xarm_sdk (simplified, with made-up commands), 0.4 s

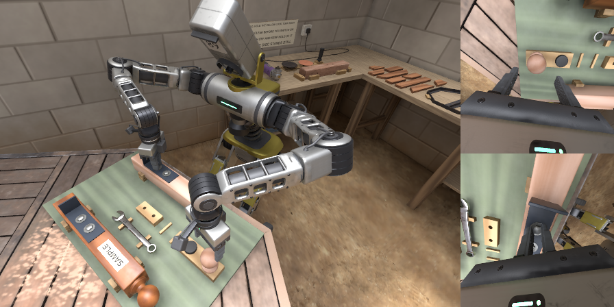R 380 -122 111, 0 0 -100, -87 -49 0, 16. L 503 254 155, 0 0 -100, -17 -99 0, 74. Base. Camera 711 467 726, -60 -45 -66, -62 78 3
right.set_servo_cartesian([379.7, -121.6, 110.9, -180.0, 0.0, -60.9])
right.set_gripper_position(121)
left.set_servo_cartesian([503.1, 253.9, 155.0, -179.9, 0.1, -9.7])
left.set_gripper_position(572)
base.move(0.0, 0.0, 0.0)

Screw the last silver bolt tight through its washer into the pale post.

right.set_servo_cartesian([379.8, -121.6, 110.8, -180.0, 0.0, -109.6])
right.set_gripper_position(0)
left.set_servo_cartesian([503.1, 254.0, 155.2, -180.0, 0.1, -9.7])
